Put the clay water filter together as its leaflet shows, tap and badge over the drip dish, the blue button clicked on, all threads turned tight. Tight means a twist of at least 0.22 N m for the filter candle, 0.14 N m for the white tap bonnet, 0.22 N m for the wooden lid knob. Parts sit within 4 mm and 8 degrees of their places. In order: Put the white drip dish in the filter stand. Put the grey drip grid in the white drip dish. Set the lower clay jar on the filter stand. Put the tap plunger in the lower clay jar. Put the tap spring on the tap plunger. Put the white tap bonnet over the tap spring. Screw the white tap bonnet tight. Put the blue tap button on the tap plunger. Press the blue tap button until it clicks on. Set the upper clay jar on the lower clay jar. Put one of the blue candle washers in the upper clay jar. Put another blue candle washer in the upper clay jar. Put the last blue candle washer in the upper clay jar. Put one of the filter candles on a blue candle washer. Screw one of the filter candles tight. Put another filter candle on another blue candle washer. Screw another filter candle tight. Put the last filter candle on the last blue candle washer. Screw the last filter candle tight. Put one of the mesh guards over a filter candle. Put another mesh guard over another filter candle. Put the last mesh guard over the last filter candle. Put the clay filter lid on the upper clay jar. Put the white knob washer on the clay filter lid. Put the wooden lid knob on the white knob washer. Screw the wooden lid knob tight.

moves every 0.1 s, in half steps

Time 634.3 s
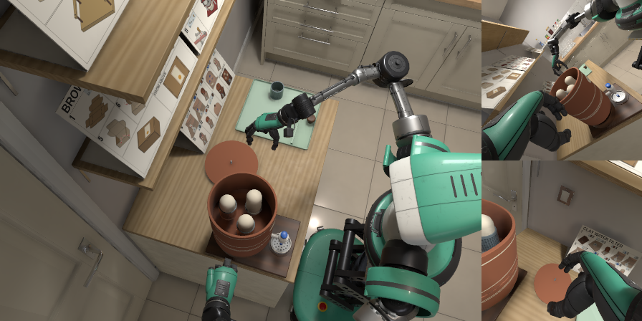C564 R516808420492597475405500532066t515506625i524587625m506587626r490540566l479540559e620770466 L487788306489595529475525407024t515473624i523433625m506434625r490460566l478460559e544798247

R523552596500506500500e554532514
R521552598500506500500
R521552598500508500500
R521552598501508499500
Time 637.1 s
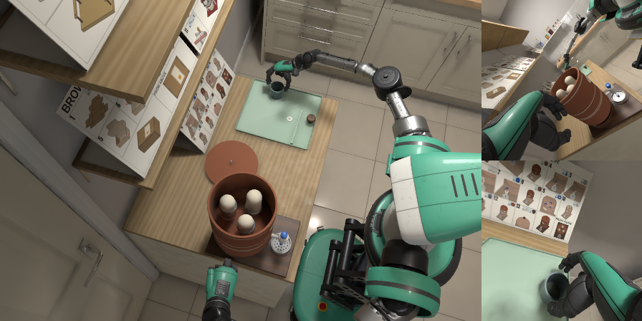C564 R537866522486597478416500554066t515506625i524587625m506587626r490540566l479540559e625793469 L487788306489595529475525407024t515473624i523433625m506434625r490460566l478460559e544798247

R500520500t500502500i500497500m500497500
R501510499t500504500i500495500m500495500
R500504500t500504500m500495500
Rt500504500i500495500m500495500
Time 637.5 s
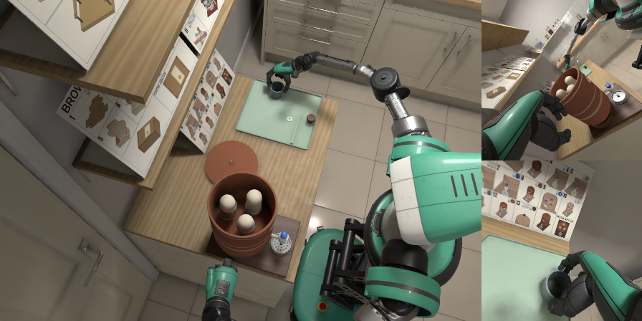C564 R537869522486596478416500554058t515509625i524582625m506582626r490540566l479540559e624794468 L487788306489595529475525407024t515473624i523433625m506434625r490460566l478460559e544798247

R500500500t500504500i500495500m500495500
Rt500504500i500495500m500495500
Rt500499500i499500500m500495500
Rt500505500i499498500m500498500
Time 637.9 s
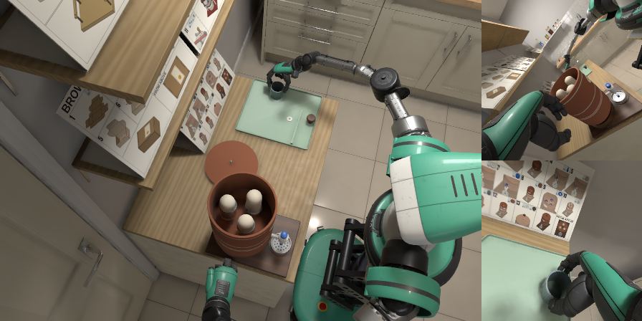C564 R537869522486597478416500554054t515510625i524579626m506578626r490540566l479540559e624794468 L487788306489595529475525407024t515473624i523433625m506434625r490460566l478460559e544798247

R500496500t501511499i499496500m500497499r500500498l500500498
R501488499t501517498i500493499m500495498r500500497
R499462490500498500500t501515498m500494498r500500497l501500497e514474506
R494436477500494500500t500515498i499491499m500491498r500500497
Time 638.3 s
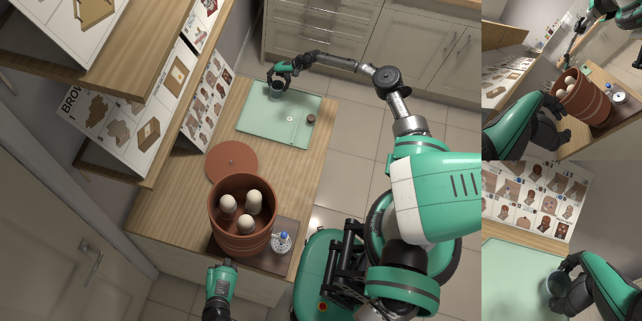C564 R537866522486597478415500553051t515513624i524579625m506579625r490540563l479540557e625792469 L487788306489595529475525407024t515473624i523433625m506434625r490460566l478460559e544798247

R489420455499484499500r500500497l501501498
R487420434499474499500i499491499r500500497l500500498
R483426418500472500500r500500497l500500498
R482432411500474500500
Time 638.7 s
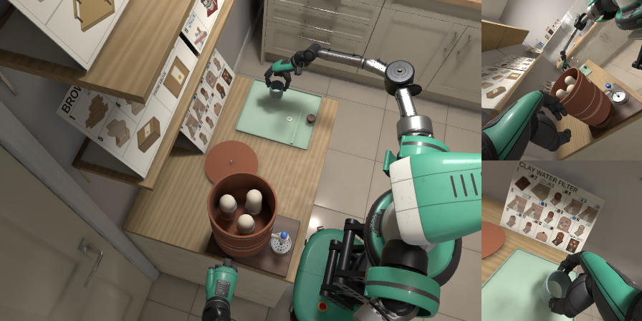C564 R534848507490597477408500539051t515512624i524578625m506578625r490540559l479540554e633786469 L487788306489595529475525407024t515473624i523433625m506434625r490460566l478460559e544798247

R480438407499474499500t501516498r500501497l500501498
R480440404497474500500
R479442402497472500500
R479442402500472500500r499501499l500501498
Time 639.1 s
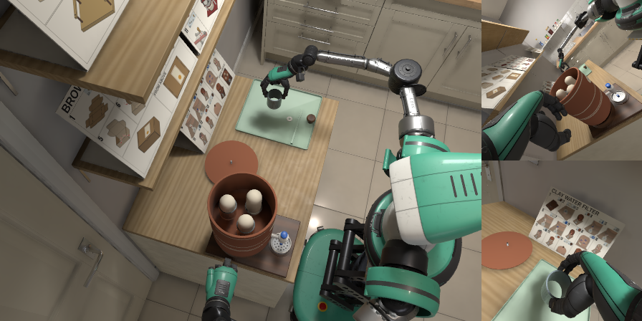C564 R531836488495597475402500520051t515512624i524578625m506578625r490541557l479541552e637785469 L487788306489595529475525407024t515473624i523433625m506434625r490460566l478460559e544798247

R477442404499470499500
R477442404497470500500e486480500 Le501500499
R479442402497470500500t502516498r500502499
R480442404500472500500
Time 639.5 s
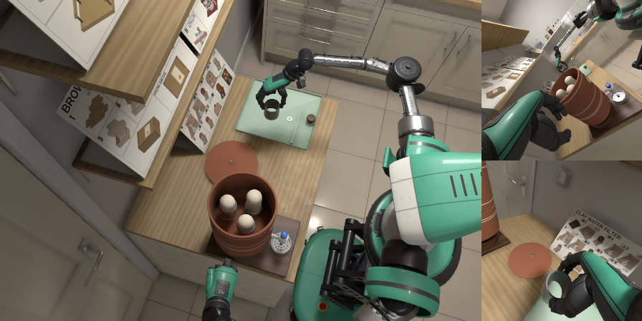C564 R527825468500597474400500500051t515512624i524578625m506578625r490542556l478542551e634781469 L487788306489595529475525407024t515473624i523433625m506434625r490460566l478460559e544798247

R480444404500472500500
R477442404499470501500
R479442402497470500500
R480442404499472499500e458470492
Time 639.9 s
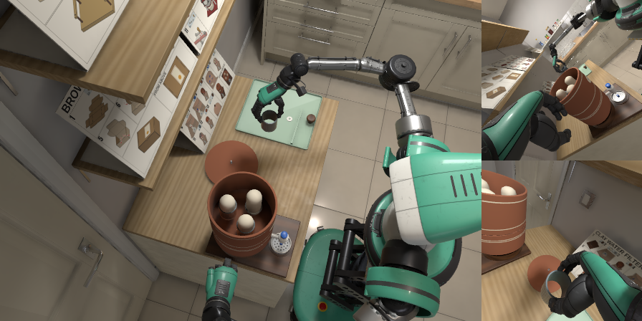C564 R523813448505597475402500479051t516512624i524578625m506578625r490543556l478542551e628778469 L487788306489595529475525407024t515473624i523433625m506434625r490460566l478460559e544798247

R480442404500472500500e455464489
R479442405500470500500
R479442402500470500500
R479442402497472500500
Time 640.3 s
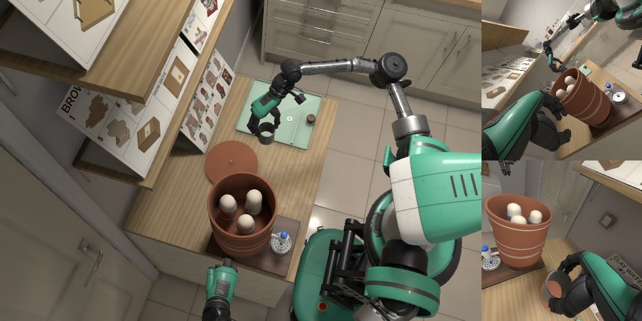C564 R519801428511597477409500460051t516512624i524578625m506578625r490543556l478542551e618771466 L487788306489595529475525407024t515473624i523433625m506434625r490460566l478460559e544798247

R480442404497472500500
R480444404500472500500e438466469
R479442405500472500500e438464463
R479442402500472500500e435468458
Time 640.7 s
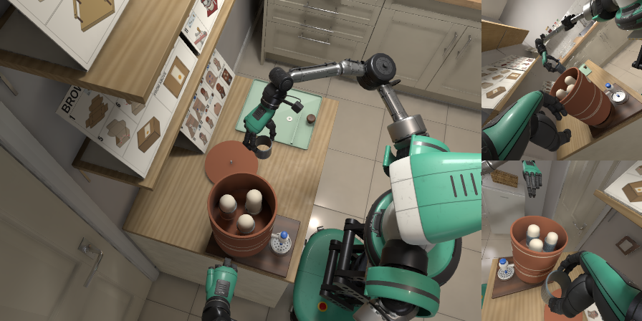C564 R515791411515597479417501444051t516512624i524578625m506578625r490543556l478542551e605764460 L487788306489595529475525407024t515473624i523433625m506434625r490460566l478460559e544798247

R479442402499472501500e435468452
R479444402499472501500
R479444402499472501500
R480452401500472500500
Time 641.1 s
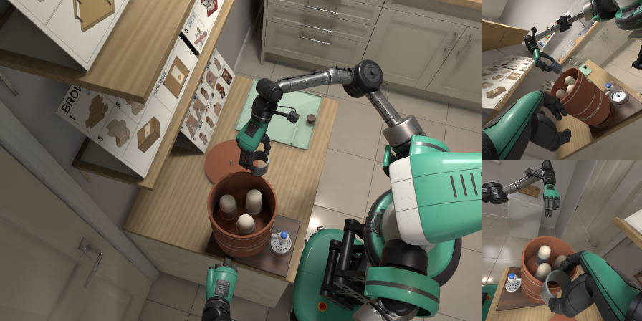C564 R511780391518597482430500429051t516512624i524578625m506578625r490543556l478542551e592759449 L487788306489595529475525407024t515473624i523433625m506434625r490460566l478460559e544798247

R482468402500470500500e436482428
R483488410500468500500t500516499m500493499e443490429
R487522434500478500500e463506458
R493550462499490501500e480522492
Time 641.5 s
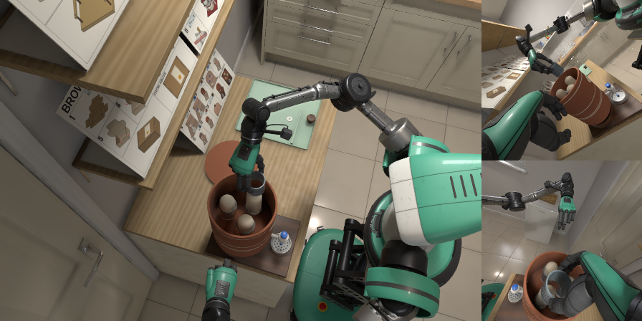C564 R508779372522597487446501416051t515512625i524578625m506578626r490543556l478542551e580757435 L487788305489595529475525407024t515473624i523433625m506434625r490460566l478460559e544798247

R497558489e494522511
R500544500
R501524501
R501508499
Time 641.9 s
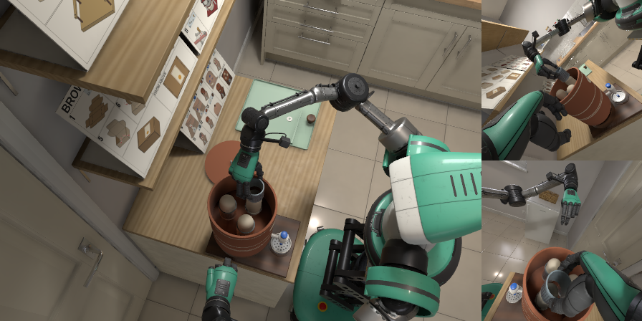C564 R508787372522597486447500415051t515512625i524578625m506578626r490543556l478542551e580760437 L487788306489595529475525407024t515473624i523433625m506434625r490460566l478460559e544798247

hold
hold
hold
hold
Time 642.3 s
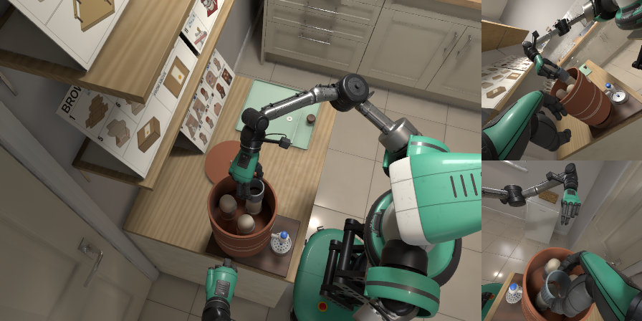C564 R508787371522597486446500416051t515512625i524578625m506578626r490543556l478542551e580760438 L487788306489595529475525407024t515473624i523433625m506434625r490460566l478460559e544798247

R503518500
R503540497
R503554497
R501556499
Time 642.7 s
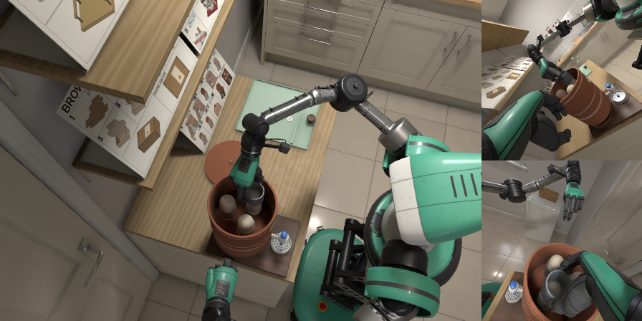C564 R508794371521597486446500416051t515512625i524578625m506578626r490543556l478542551e580763439 L487788306489595529475525407024t515473624i523433625m506434625r490460566l478460559e544798247

R501558501e500520511
R501558501e501516510
R503558500e500516508
R501558499
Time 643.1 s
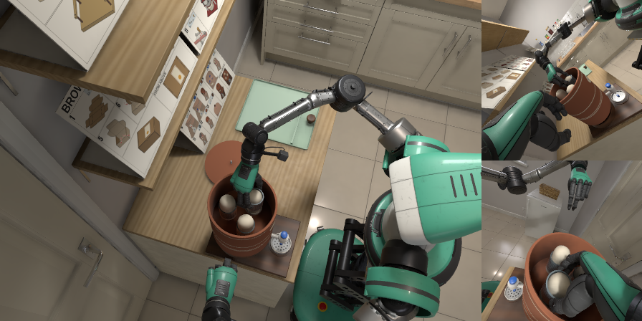C564 R508805371522597486446500416051t515512625i524578625m506578626r490543556l478542551e580767442 L487788306489595529475525407024t515473624i523433625m506434625r490460566l478460559e544798247

R500548500
R501538501t503516498m500492498
R501520501
hold
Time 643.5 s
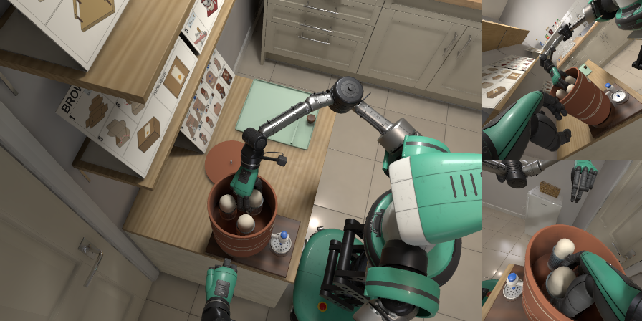C564 R508813371522597486446500416051t516512625i524578625m506578625r490543556l478542551e580771443 L487788305489595529475525407024t515473624i523433625m506434625r490460566l478460559e544798247

hold
R501500501
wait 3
R501500501500498500500t501513498i499493499m500494498
Rt500506500i499497500m500497500
Rt500499500i500501500m500501500
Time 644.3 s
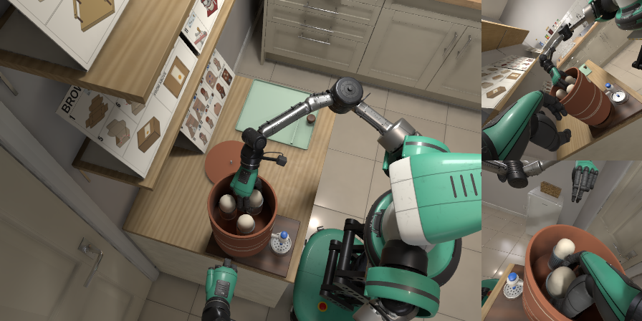C564 R508813371522597487447500415052t515511625i524579625m506578625r490543556l478542551e580771442 L487788305489595529475525407024t515473624i523433625m506434625r490460566l478460559e544798247

R501498501499502499500t500499500
R501486501t500498500i500502500m500502500
R501470501t500498500i500502500m500502500
R503454500t500495500i500505500m500505500
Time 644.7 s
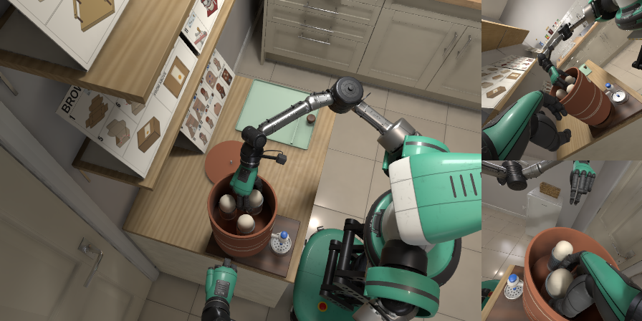C564 R508809371522596486446500416057t515509625i524581625m506581625r490543556l478542551e580770442 L487788306489595529475525407024t515473624i523433625m506434625r490460566l478460559e544798247

R503446500t500493500i500506500m500507500r500499502l500499501
R501438499t500495500i500505500r500498506l500498505
R500434500t500496499r500499505l500498504e503470489
R501438501t500497499r500497504l501499506e503470489
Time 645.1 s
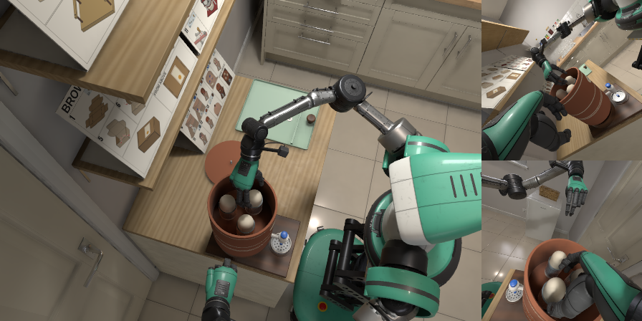C564 R508797371522596486446500416068t515505624i524587626m506587625r490541561l478540555e580766440 L487788306489595529475525407024t515473624i523433625m506434625r490460566l478460559e544798247

R501450501t500501500r500498503e501478490
R500470500r500499503l501500504
Rt500502500r500500502l500500502
Rr500500502
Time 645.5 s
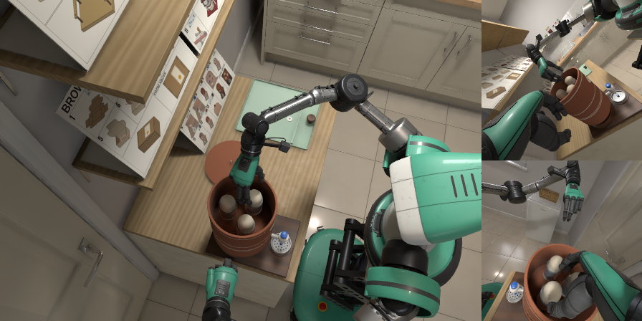C564 R508792371522596486446500416066t515506624i524587626m506587625r490539564l479539559e580763439 L487788306489595529475525407024t515473624i523433625m506434625r490460566l478460559e544798247

Rr500501502
hold
Rt500498500i499503500m499495499
Rt500492501i496509501m499478490
Rt500486500i494515499m499464472
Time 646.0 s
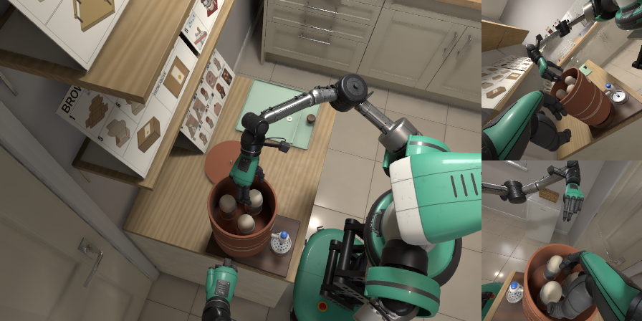C564 R508792371522596486446500416067t515504625i523591626m506579623r490540566l478539559e580763439 L487788306489595529475525407024t515473624i523433625m506434625r490460566l478460559e544798247

Rt500485499i493514498m500464460
Rt500490498i496509498m499480463
Ri496504499m500494479
Rm501499491
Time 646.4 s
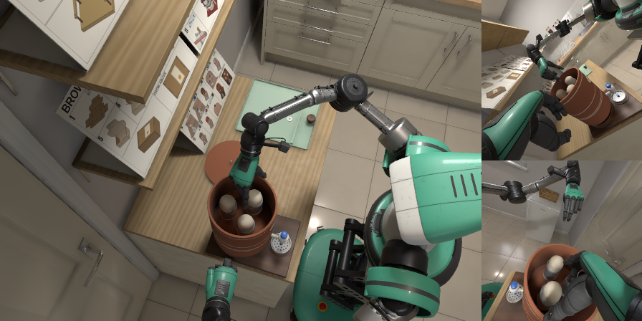C564 R508792371522596486446500416071t515489623i517605624m505544581r490540566l478539559e580763439 L487788306489595529475525407024t515473624i523433625m506434625r490460566l478460559e544798247

Rt500499500i499500500m501499496
R499500504501502501500t500507501i499498500
R484504524503512503500t500513501i499493501
R468510550504524504500t500513501i500488501
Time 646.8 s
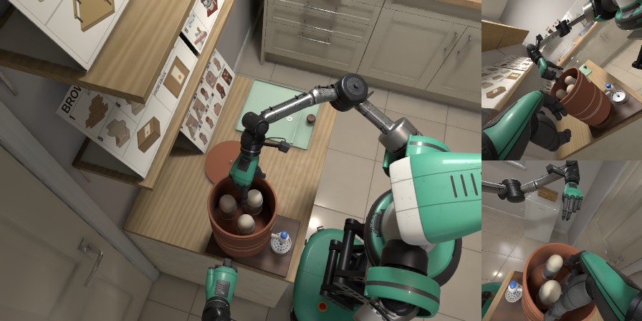C564 R508792371522597486446500416068t515491624i515603624m506544575r490540566l478539559e580763440 L487788306489595529475525407024t515473624i523433625m506434625r490460566l478460559e544798247

R456514566506532506500t500510501i500485496
R452514574507534507500i500486491e514496514
R448516578508536506500i501487484e514490508
R446516582508536506500t500500497i501489487
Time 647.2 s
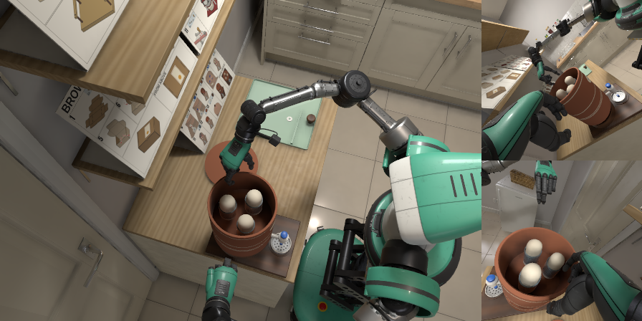C564 R497796387514598486426501433043t515504625i515582615m506543575r490540566l478539559e583762442 L487788306489595529475525407024t515473624i523433625m506434625r490460566l478460559e544798247

R449518582508536508500t500504493i501490492
R456518583508536508500t500509487i501490498
R463520582507536507500t501511484i501494500
R472518579507536507500t501510488i501495500
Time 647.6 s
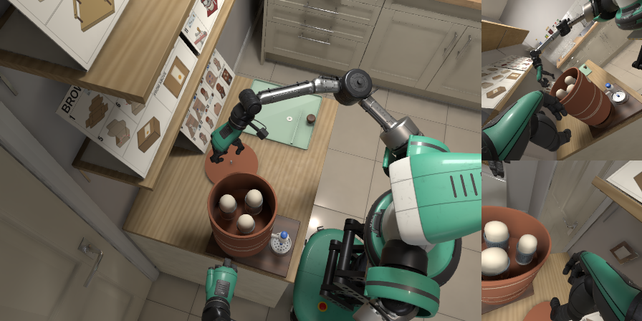C564 R487799404506599489411500454028t516513613i517569608m506543575r490540566l478539559e585763444 L487788306489595529475525407024t515473624i523433625m506434625r490460566l478460559e544798247

R482518572510536507500t501509494i500496500e521490516
R490516569510536507500t501508498e525486517
R500516562507534507500t501509499i500499500e530484518
R507520561507536507500t500500499i501497499m500500499r500500499
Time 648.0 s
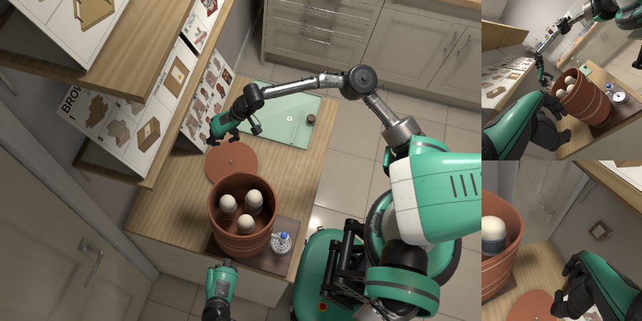C564 R484803419500600493403498477016t517524607i517566608m506543575r490540566l478539559e589761448 L487788305489595529475525407024t515473624i523433625m506434625r490460566l478460559e544798247

R510524555508536506500t500499500i500499500r499500500
R513532549508534506500t500502500r499500500
R513550547506526506500r500500501
R511568542504518504500t501505500m500500501
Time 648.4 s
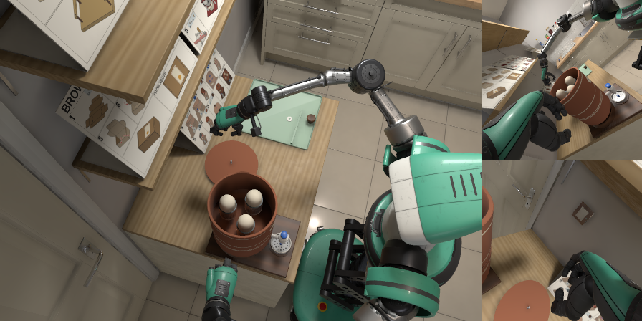C564 R486810429494600499400494500013t517526607i517565608m506543574r490540566l478539559e595759452 L487788306489595529475525407024t515473624i523433625m506434625r490460566l478460559e544798247

R509590537t500502499i500497499m500501500r501500499
R507602527i500500499m500500501r500500499
R504610516i500501500
R503610506r500500501
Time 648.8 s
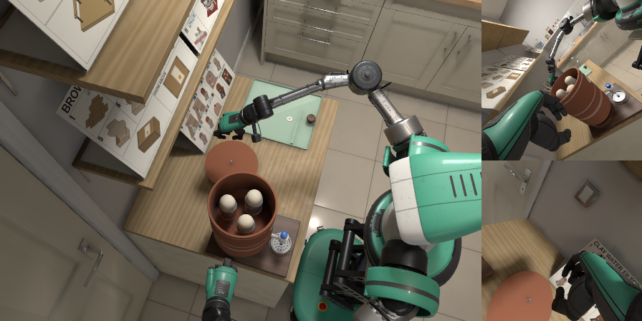C564 R487830435494600500400494504011t517528606i518565607m506543575r490540566l478539559e595767455 L487788306489595529475525407024t515473624i523433625m506434625r490460566l478460559e544798247

R501610501e483554506
R503610500e487560504
R501608501e482556499
R501606501e477546492
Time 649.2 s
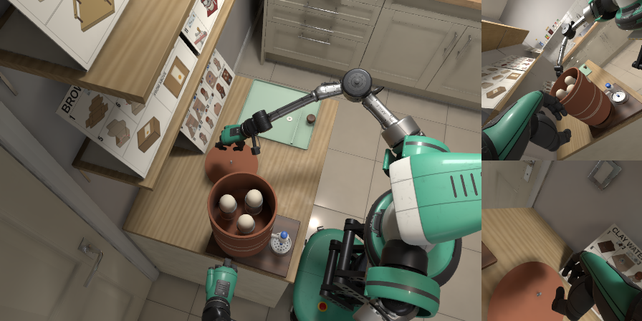C564 R487853435494600500400494504011t517528606i518565608m506543575r490540566l478539559e592778455 L487788306489595529475525407024t515473624i523433625m506434625r490460566l478460559e544798247

R500594500
R501584499
R500562500
R500542500
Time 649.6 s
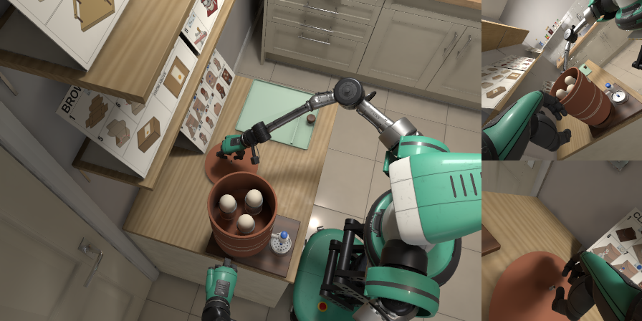C564 R487870435494600500400494504011t517528606i518565608m506543575r490540566l478539559e588786453 L487788306489595529475525407024t515473624i523433625m506434625r490460566l478460559e544798247

R500522500
R501510501
hold
hold
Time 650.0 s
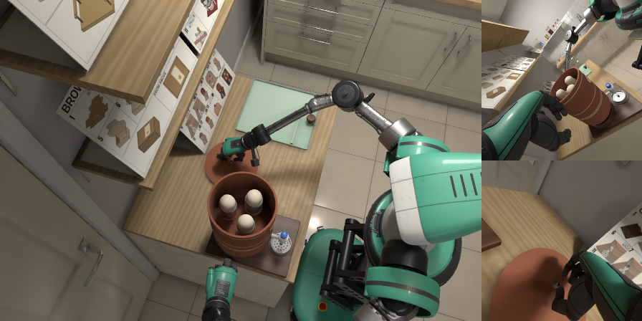C564 R487874436494600500400494504011t517528606i518565608m506543575r490540566l478539559e588788453 L487788306489595529475525407024t515473624i523433625m506434625r490460566l478460559e544798247

hold
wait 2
R500514500
R501528501
R503530500
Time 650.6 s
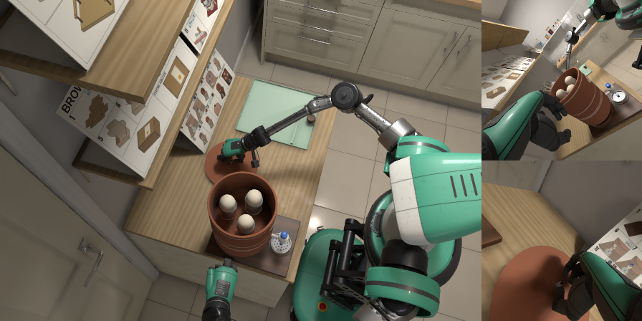C564 R488877436494600500400494504011t517528606i518565608m506543575r490540566l478539559e587789452 L487788306489595529475525407024t515473624i523433625m506434625r490460566l478460559e544798247

R500520500t500502501i500497500e503522500
R500512500t501504501i501495500
Ri501495500
Rt500504500i500495500
